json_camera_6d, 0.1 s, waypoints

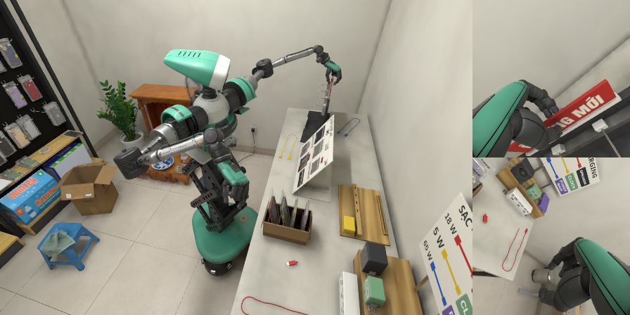R -10 145 790, -19 95 25, 86 28 -43, 19, tips 15 23 124, 15 71 126, 6 43 74, -10 40 66, -21 39 59. L 603 -471 1526, 12 76 64, -93 -14 34, 17, tips 15 -31 124, 23 -63 125, 7 -63 126, -10 -41 61, -22 -39 56. Base. Camera 1828, -5 -77 -63
{"right": {"position": [-0.010, 0.145, 0.790], "rotation": [0.480, -0.137, 0.867, 0.857, 0.283, -0.430], "gripper": 0.019, "thumb": [0.015, 0.023, 0.124], "index": [0.015, 0.071, 0.126], "middle": [0.006, 0.043, 0.074], "ring": [-0.010, 0.040, 0.066], "little": [-0.021, 0.039, 0.059]}, "left": {"position": [0.603, -0.471, 1.526], "rotation": [-0.352, 0.631, -0.691, -0.928, -0.141, 0.344], "gripper": 0.017, "thumb": [0.015, -0.031, 0.124], "index": [0.023, -0.063, 0.125], "middle": [0.007, -0.063, 0.126], "ring": [-0.010, -0.041, 0.061], "little": [-0.022, -0.039, 0.056]}, "base": [0.000, 0.000, 0.000]}

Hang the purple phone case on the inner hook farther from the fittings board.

{"right": {"position": [-0.010, 0.145, 0.790], "rotation": [0.480, -0.137, 0.867, 0.857, 0.284, -0.430], "gripper": 0.019, "thumb": [0.015, 0.023, 0.124], "index": [0.015, 0.071, 0.126], "middle": [0.006, 0.044, 0.074], "ring": [-0.010, 0.041, 0.065], "little": [-0.021, 0.039, 0.059]}, "left": {"position": [0.602, -0.494, 1.505], "rotation": [-0.352, 0.631, -0.691, -0.928, -0.141, 0.344], "gripper": 0.021, "thumb": [0.015, -0.029, 0.124], "index": [0.023, -0.066, 0.125], "middle": [0.006, -0.066, 0.126], "ring": [-0.010, -0.039, 0.065], "little": [-0.021, -0.039, 0.058]}, "base": [0.000, 0.000, 0.000]}
